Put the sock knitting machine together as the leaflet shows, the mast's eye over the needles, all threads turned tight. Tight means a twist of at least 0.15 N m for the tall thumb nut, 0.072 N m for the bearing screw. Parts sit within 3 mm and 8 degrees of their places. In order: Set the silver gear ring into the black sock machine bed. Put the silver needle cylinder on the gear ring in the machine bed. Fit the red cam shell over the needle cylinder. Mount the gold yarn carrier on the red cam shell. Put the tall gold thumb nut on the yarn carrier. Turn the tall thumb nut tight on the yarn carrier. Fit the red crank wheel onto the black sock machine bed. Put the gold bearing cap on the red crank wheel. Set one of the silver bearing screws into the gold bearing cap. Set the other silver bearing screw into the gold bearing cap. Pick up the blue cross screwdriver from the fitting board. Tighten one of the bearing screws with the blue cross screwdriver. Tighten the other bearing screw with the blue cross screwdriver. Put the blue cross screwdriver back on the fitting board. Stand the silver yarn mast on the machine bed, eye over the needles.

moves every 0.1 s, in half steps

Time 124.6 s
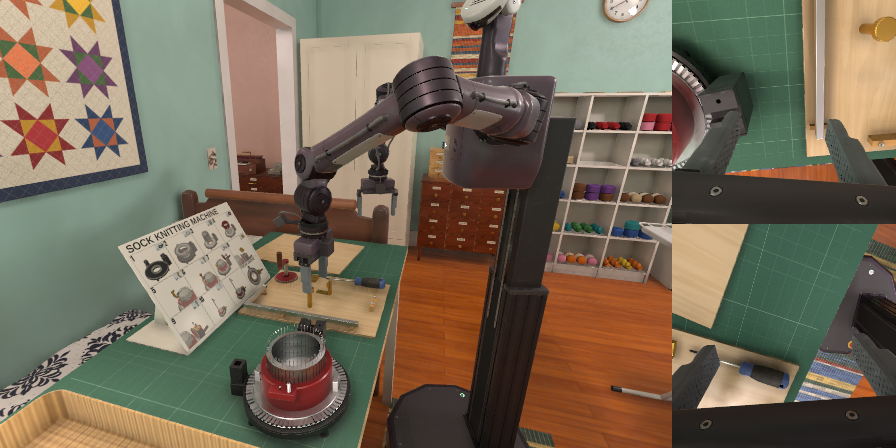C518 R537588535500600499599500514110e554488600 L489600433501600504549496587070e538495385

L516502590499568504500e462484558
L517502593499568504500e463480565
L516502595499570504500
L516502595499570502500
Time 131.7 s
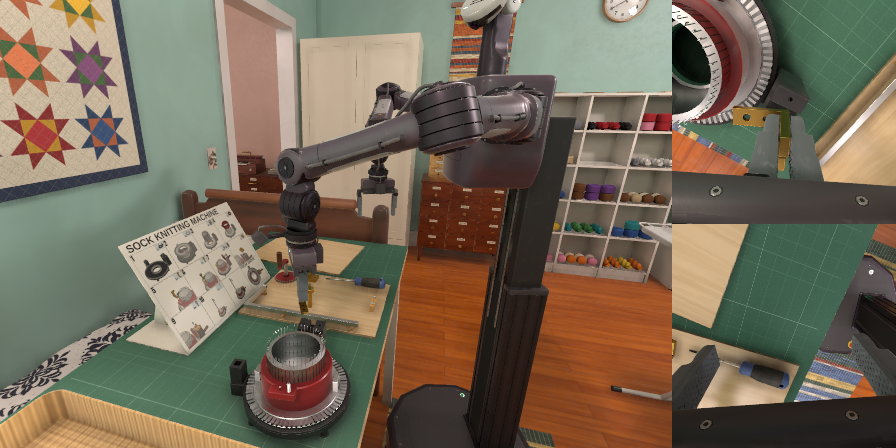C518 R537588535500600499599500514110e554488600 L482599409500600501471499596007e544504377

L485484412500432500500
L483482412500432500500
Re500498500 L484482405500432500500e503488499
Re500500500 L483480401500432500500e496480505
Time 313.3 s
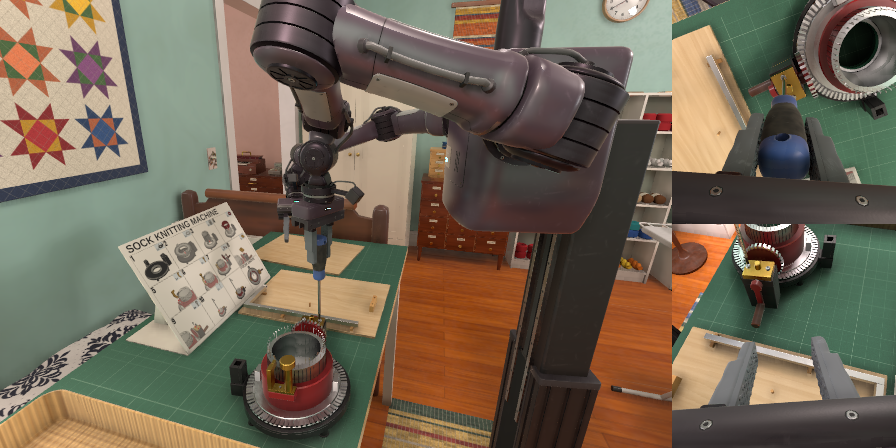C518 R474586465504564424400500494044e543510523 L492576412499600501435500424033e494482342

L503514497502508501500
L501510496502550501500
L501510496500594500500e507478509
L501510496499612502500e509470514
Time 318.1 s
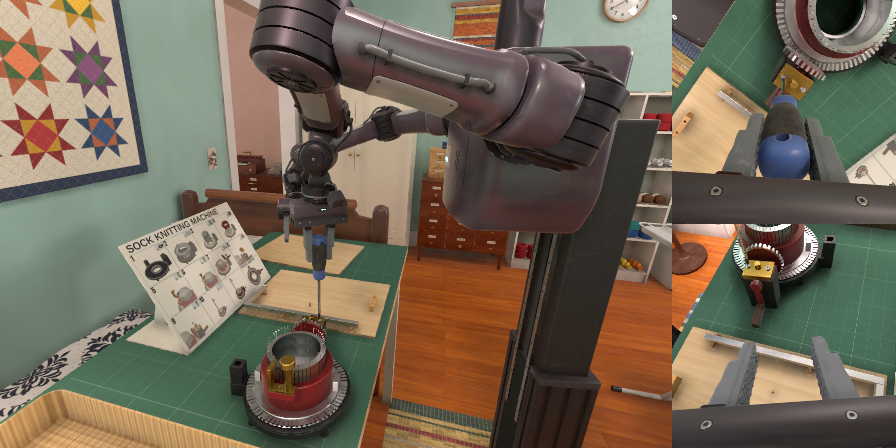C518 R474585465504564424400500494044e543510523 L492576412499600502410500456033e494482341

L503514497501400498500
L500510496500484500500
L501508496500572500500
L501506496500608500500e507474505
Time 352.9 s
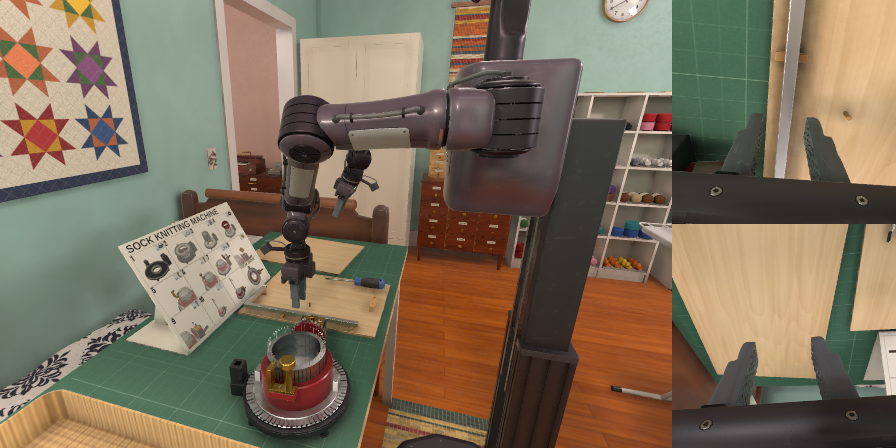C518 R503588540468593520467509406044e588502557 L476625449500600500528500596034e491509392

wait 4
L503500499
hold
L503500499
hold
hold
hold
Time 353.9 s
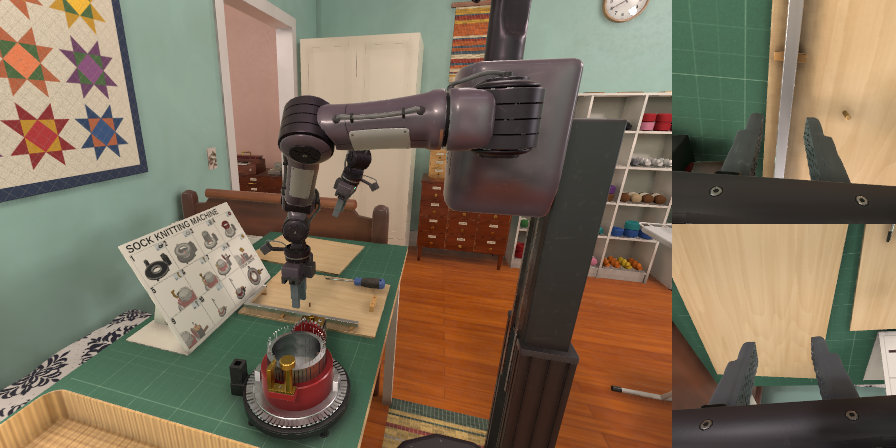C518 R503588540468593520467509406044e588502557 L476625449500600500528500596034e491509393

L503516499
L502532501
L503538499499500502500e506532511
L501538498e507538505
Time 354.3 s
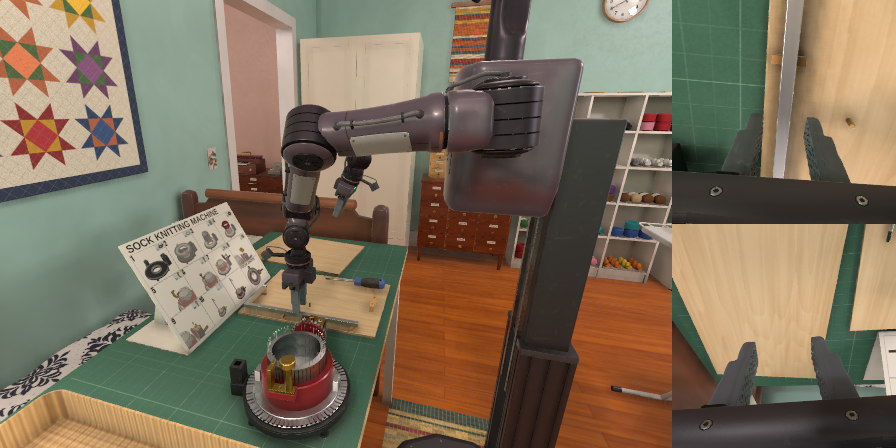C518 R503588540468593520467509406044e588502557 L476630450500600500528500596034e492513394

L501532496e506530502
L503524497
L503514499
hold
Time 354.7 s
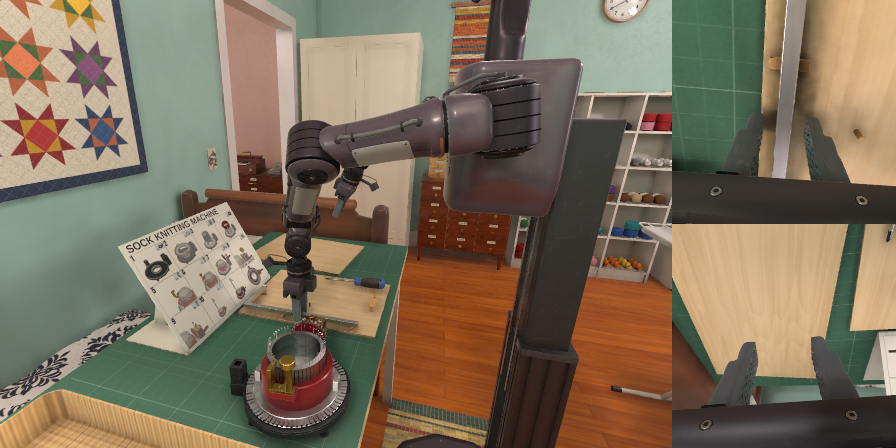C518 R503588539468593520467509406044e588502557 L477636450500600500528500596034e493518395

hold
L501500496500500500466
hold
hold
hold
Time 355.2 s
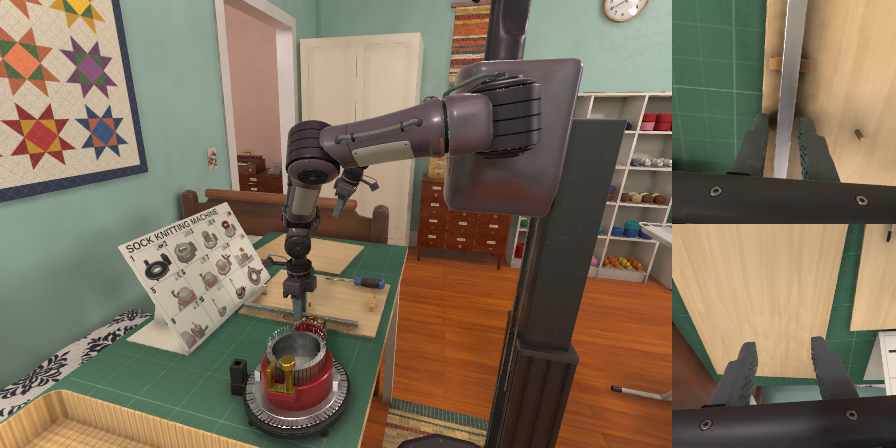C518 R503588540468593520467509406044e588502557 L477636449500600500528500596016e493518395

hold
hold
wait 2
L501482498
L501458498
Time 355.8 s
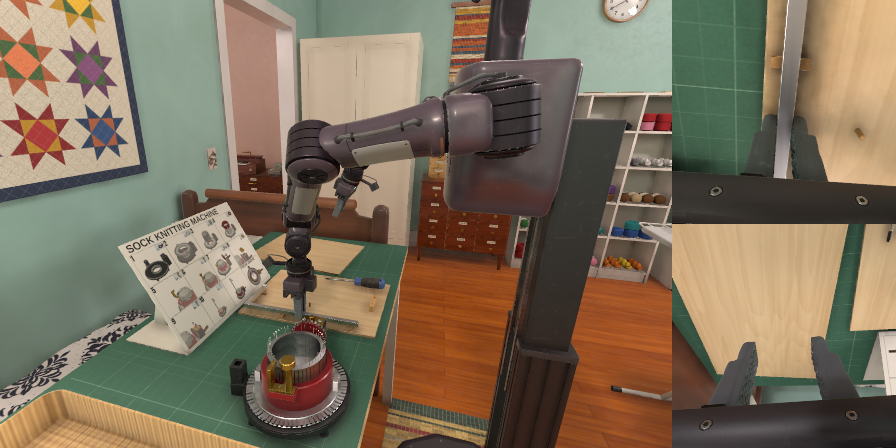C518 R503588540468593520467509406044e588502557 L477634449500600499528501596011e492517394

L501430498
L501408498
L501394498
L501392496503502499500
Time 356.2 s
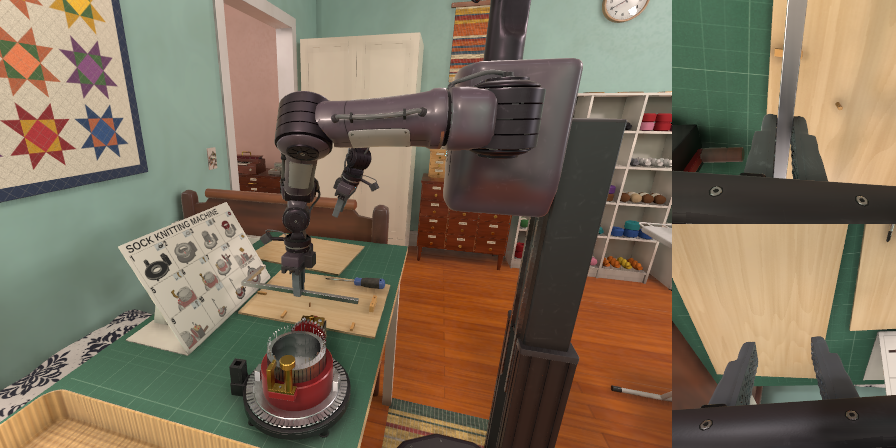C518 R503588540468593520467509406044e588502557 L476615449499600500528500596011e490505388

L499404491509508499500e495436457
L494420483518516498500e497444432
L485428462529528497500e502454391
L477428444540536497500e515464355
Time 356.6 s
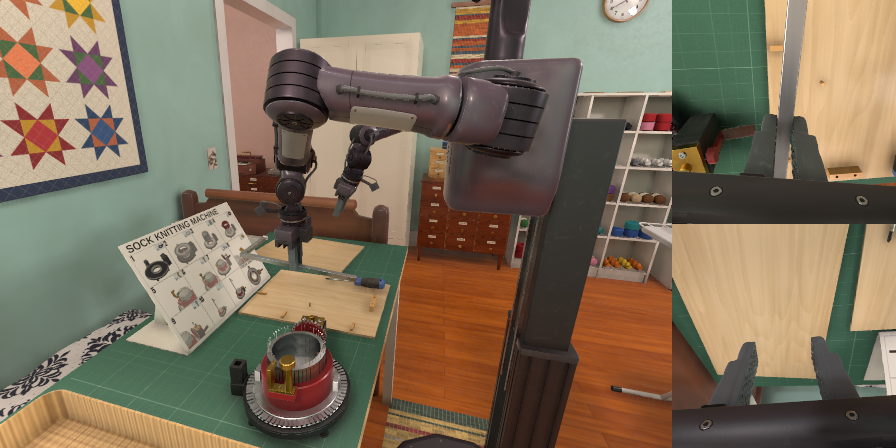C518 R503588540468593520467509406044e588502557 L475596446502599513541488591011e489493371

L475430434549540502500e533478341
L475434434553542506500
L476438435554542511500
L477440439552540514500
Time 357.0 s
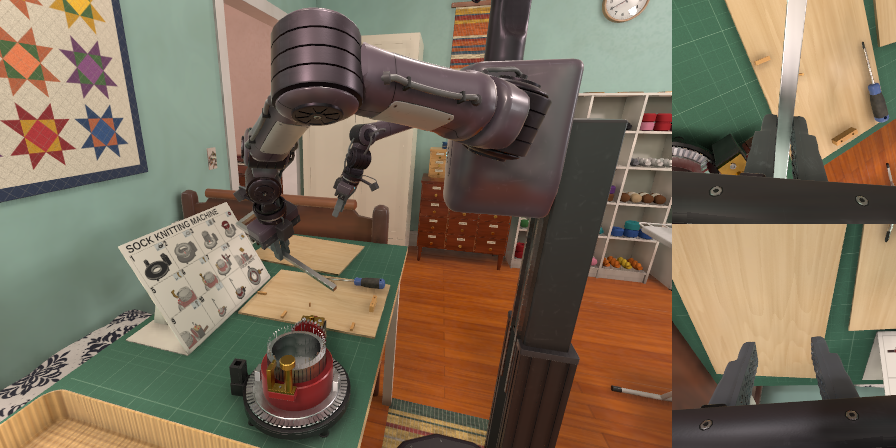C518 R502587539468593520467509406044e589502557 L469580431507587548567460562011e499491337

L476442441554538517500
L476444441555534520500
L474442440555532524500
L475440438555528528500
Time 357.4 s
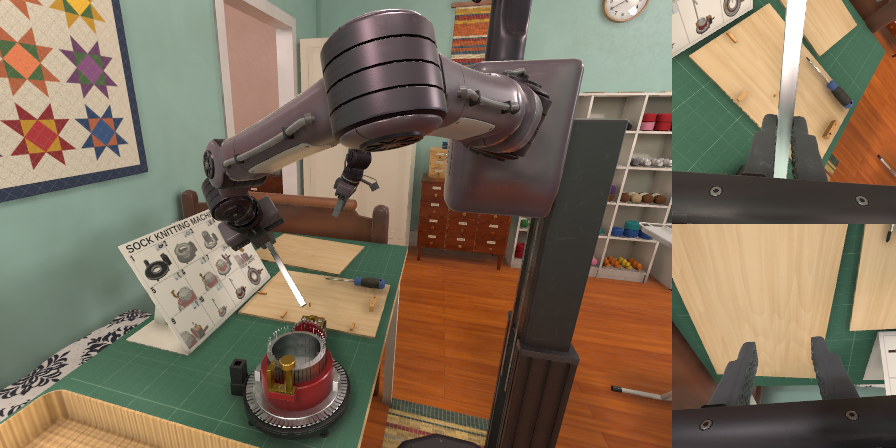C518 R503587539468593520467509406044e588502557 L464569420512566574584454527011e513496319

L476438435557524529500
L475436432557520531500
L472432429556516533500
L471434426554512532500
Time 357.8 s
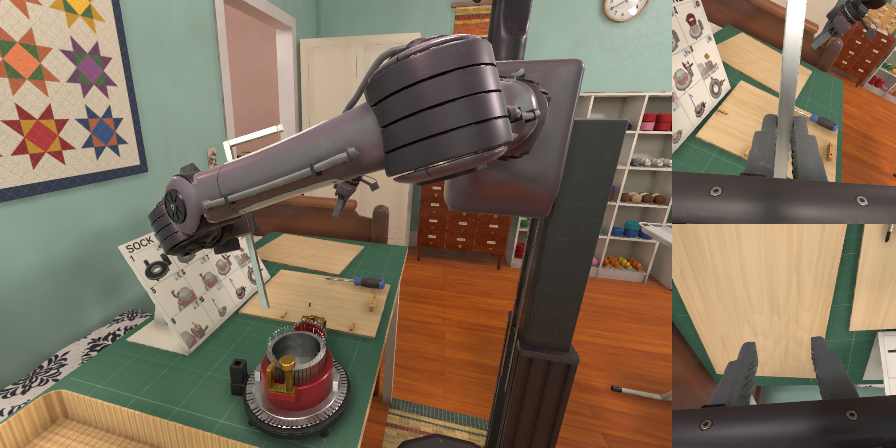C518 R503587539468593520467509406044e588502557 L457554405515532594596472494011e522502312

L475448432545508528500
L481464441534504522500
L488490459525502514500
L494520476518502509500
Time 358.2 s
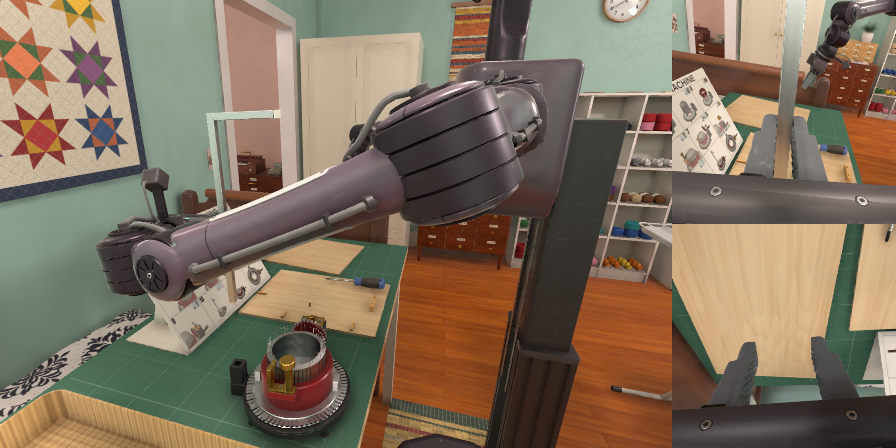C518 R502587539468593520467509406044e588502557 L451545389517504599599497483011e523510311

L498552493511500504500
L502580501
L503598503
L503602503500500500500
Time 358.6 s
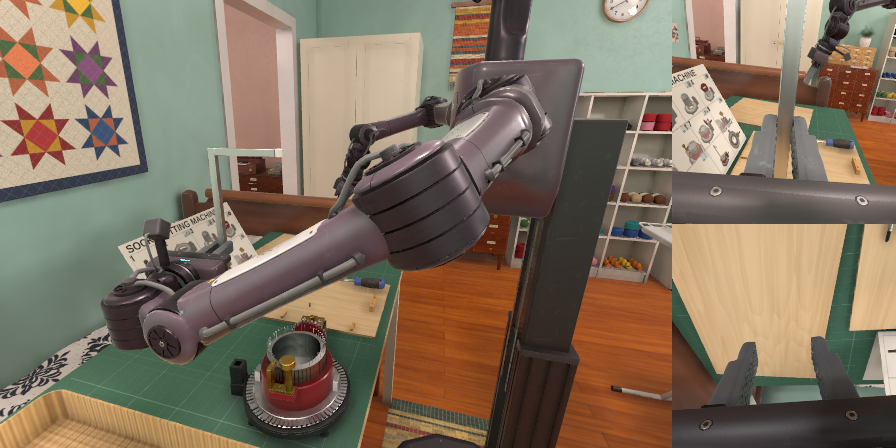C518 R502587539468593520467509406044e588502557 L451561388517499599599500483011e520521316

L503588503
L504568501
L504550501
L502536501
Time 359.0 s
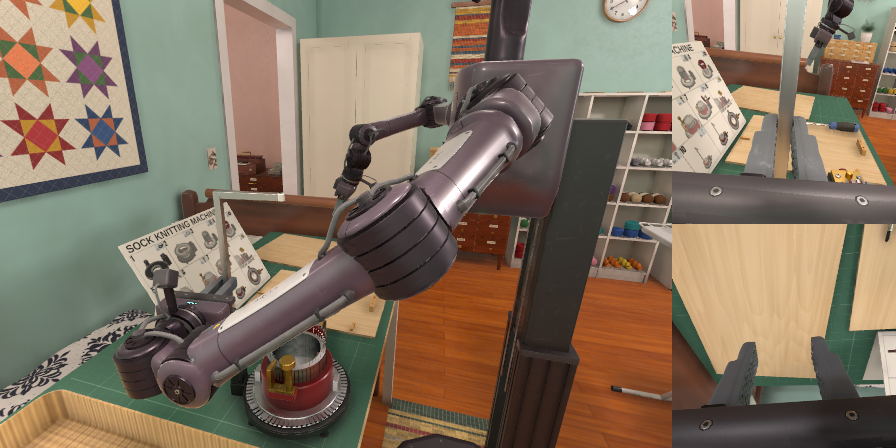C518 R502587539468593520467509406044e588502557 L451577388517499599599500483011e517531322

L502520501
hold
hold
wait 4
L504500501
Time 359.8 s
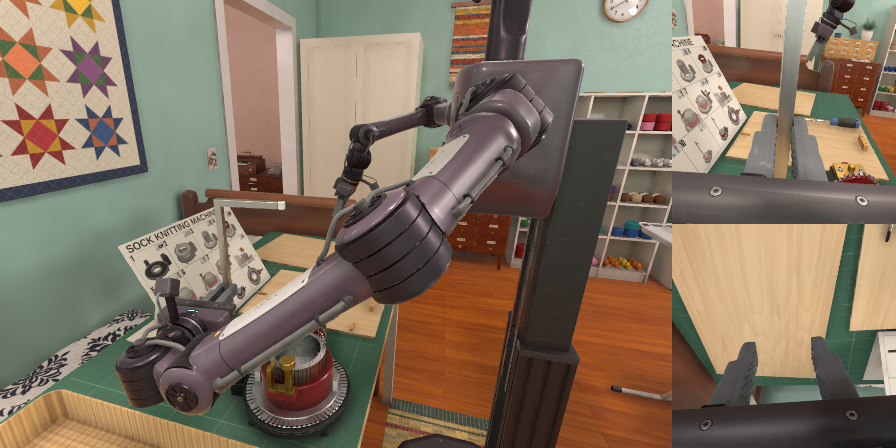C518 R502587539468593520467509406044e588502557 L451579388517499599599500483011e516533324

L503500503
hold
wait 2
L504500500
L508504501
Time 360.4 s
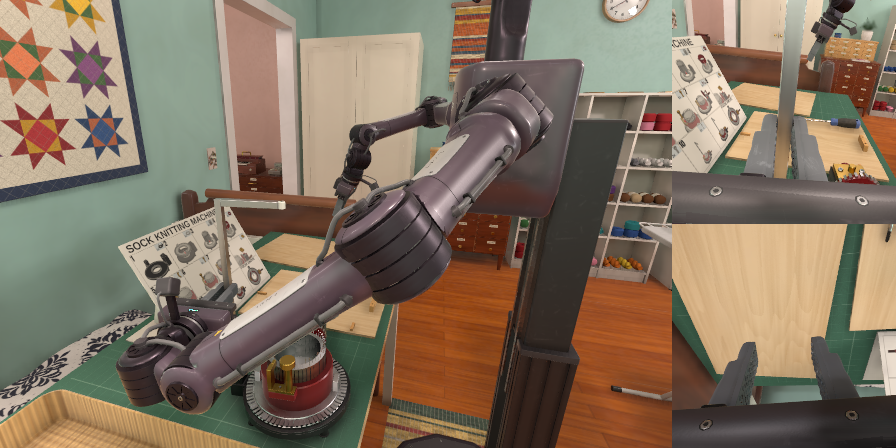C518 R502587539468593520467509406044e588502557 L451579388517499599599500483011e516533324

L508508501
L506510500
L504510501
L502512501
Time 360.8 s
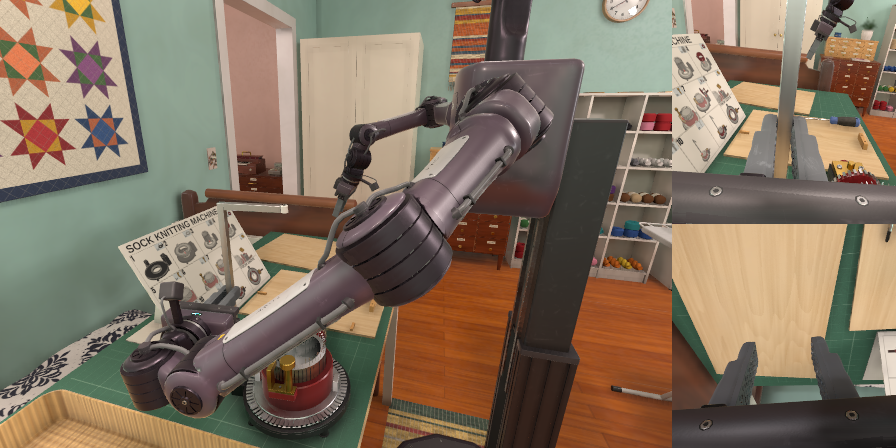C518 R502587539468593520467509406044e588502557 L452581389517499599599500483011e517534324

L502512501
L502510501
L504510501
L504512500
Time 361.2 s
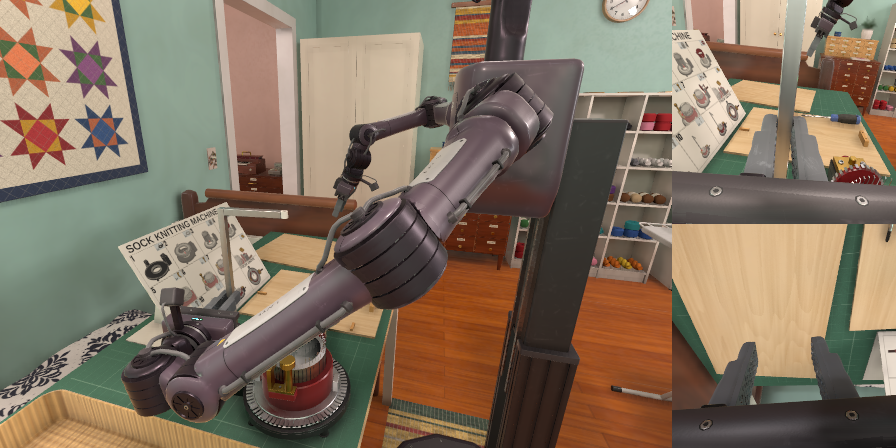C518 R502587539468593520467509406044e588502557 L452584389517499599599500483011e516535325

L503512499
L502510501
L504510501
L504510501
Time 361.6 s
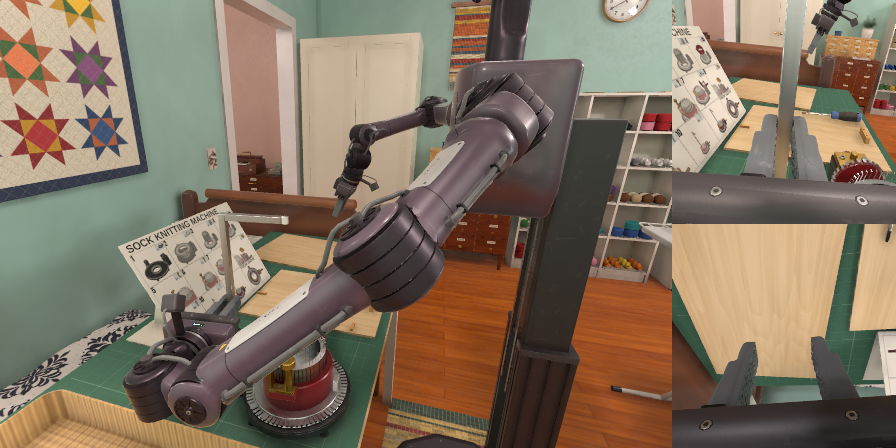C518 R502587539468593520467509406044e588502557 L452586389517499599599500483011e516537327

L503510499
L503510499
L504512501
L504512501
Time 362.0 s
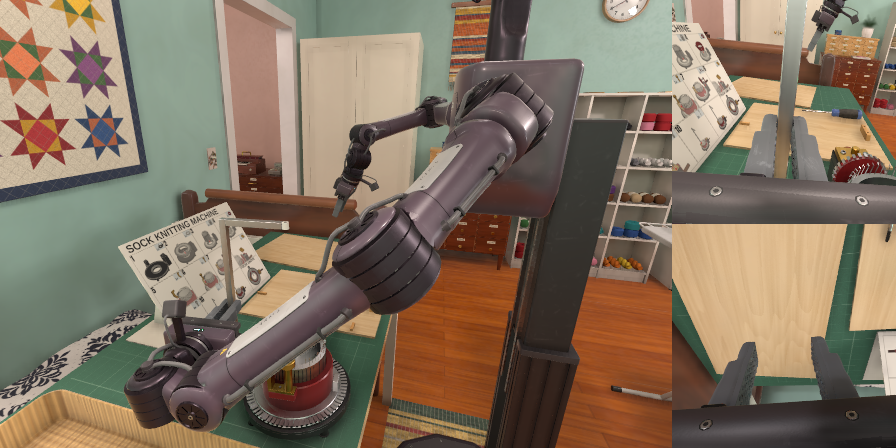C518 R502587539468593520467509406044e588502557 L452588388517499599599500483011e516539328

L502512501
L502510501
L504508500
hold
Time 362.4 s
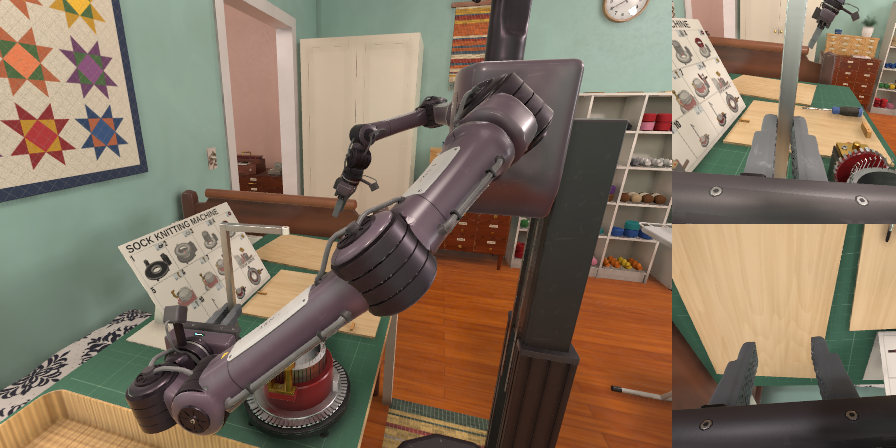C518 R502587539468593520467509406044e588502557 L452591389517499599599500483011e515540330

hold
L504502501499502497540
L502502501499502497540
L502502501500500500540
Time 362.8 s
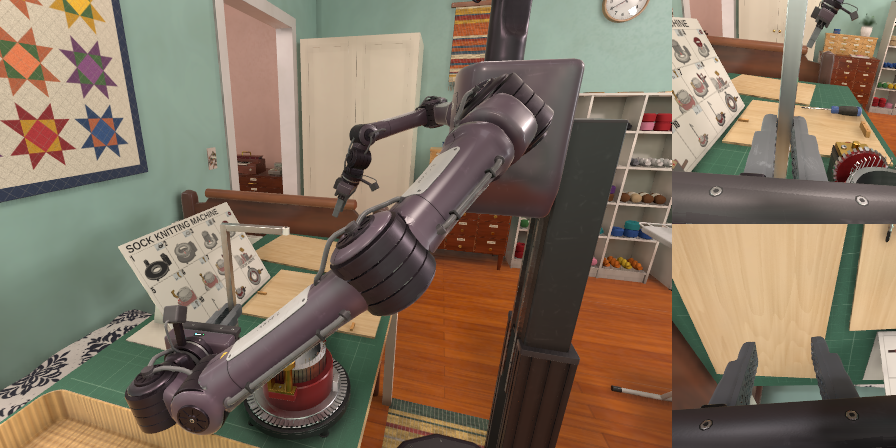C518 R502587539468593520467509406044e588502557 L452591389518500598598500482011e515540330

L504502500500500500540
L503502499500500500540
L502502501500500500540
L502500501500500500527
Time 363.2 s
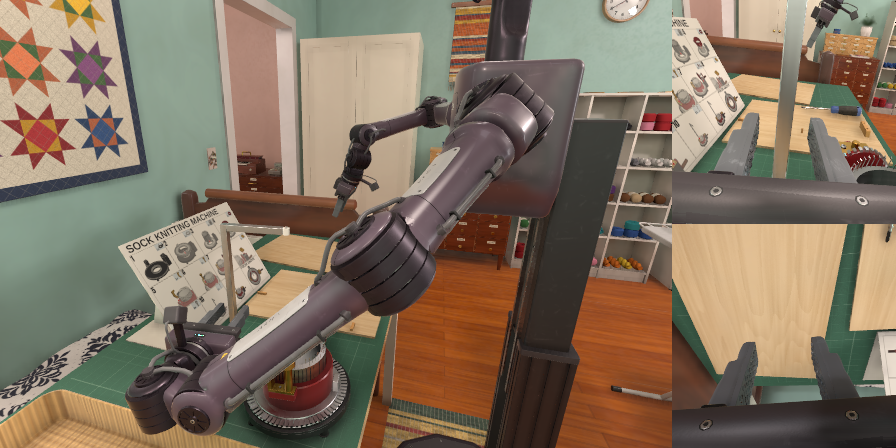C518 R502587539468593520467509406044e588502557 L452591389517500598598500483047e515540330

hold
hold
hold
L501502498
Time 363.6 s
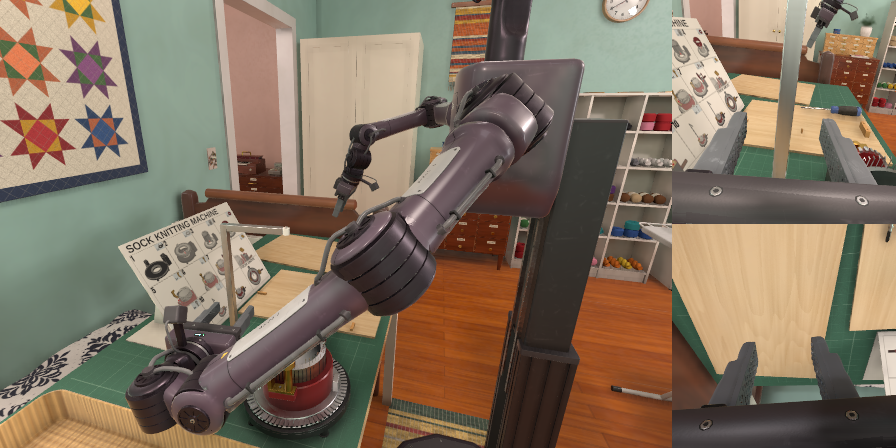C518 R503587539468593520467509406044e588502557 L452591389517500598598500483060e515540330

L500502485
L498500467
L502490445
L511480433
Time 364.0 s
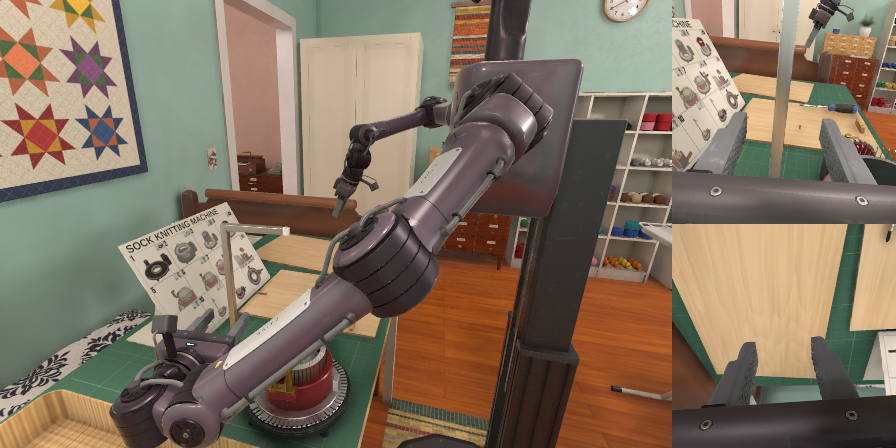C518 R502588539468593520467509406044e588502557 L452589380517500598598500483060e516540330

L524468434
L534462442
L530466458
L521476474
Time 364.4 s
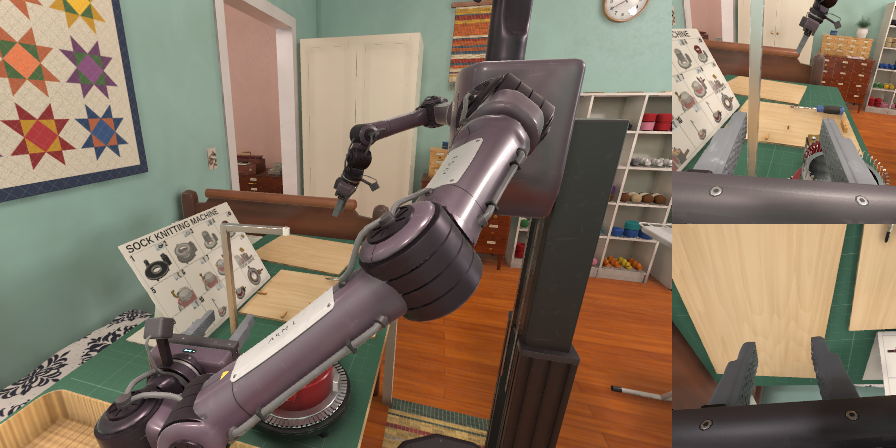C518 R503587539468593520467509406044e588502557 L458582368517500599599500483060e522535320

L511488487
hold
hold
hold
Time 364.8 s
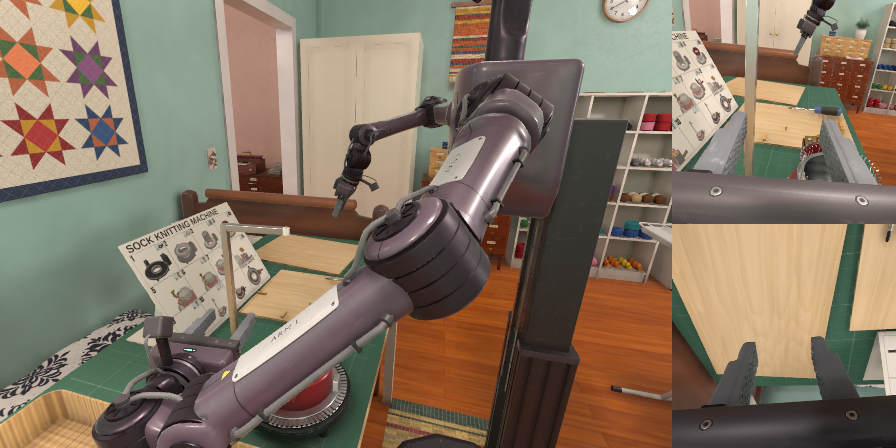C518 R502588539468593520467509406044e588502557 L458581367517500598598500483060e523533318

hold
hold
hold
hold
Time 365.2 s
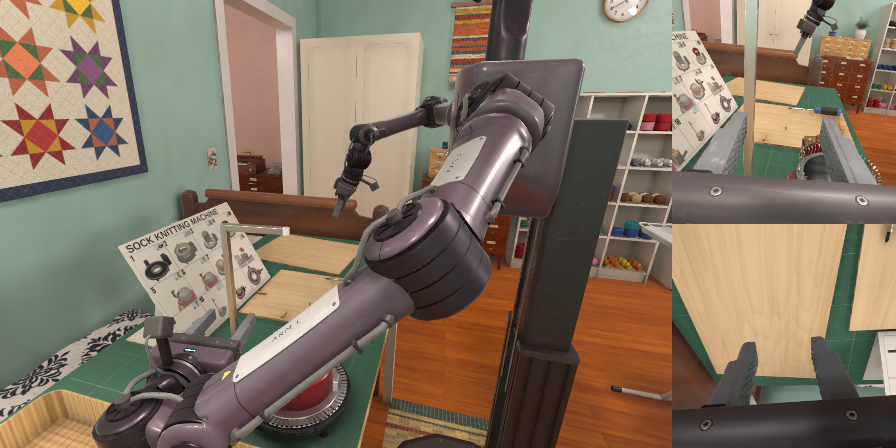C518 R503587539468593520467509406044e588502557 L458581367517500598598500483060e523533318

hold
hold
hold
hold
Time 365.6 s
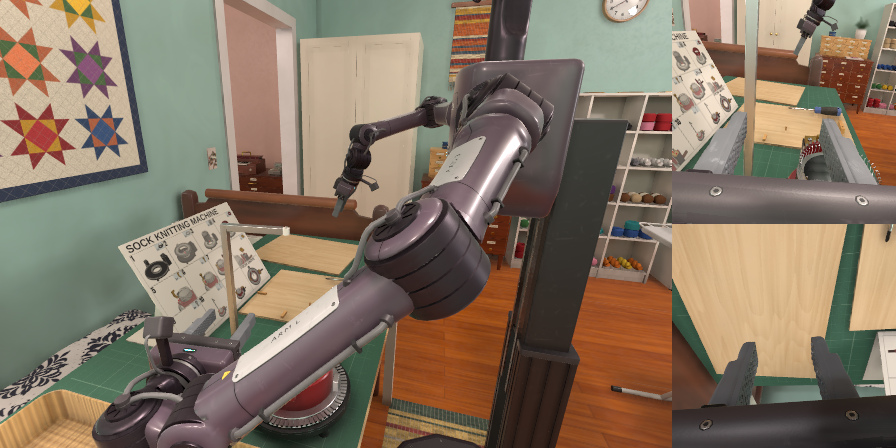C518 R502587539468593520467509406044e588502557 L458581367517500598598500483060e523533318

hold
